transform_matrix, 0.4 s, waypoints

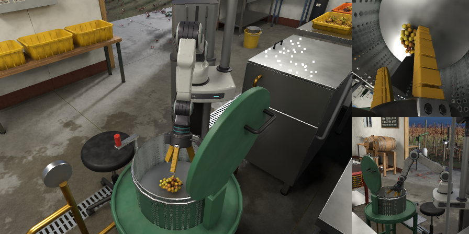R 575 -98 853, 44 -9 -89, -83 32 -45, 101. Camera 1229 -108 1598, -80 0 -60, 1 100 -1
matrix: -0.326 -0.834 0.445 0.575 -0.943 0.322 -0.086 -0.098 -0.072 -0.447 -0.892 0.853; gripper: 0.101

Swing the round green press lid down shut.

matrix: 0.073 -0.870 0.487 0.564 -0.994 -0.103 -0.035 -0.039 0.080 -0.482 -0.873 0.977
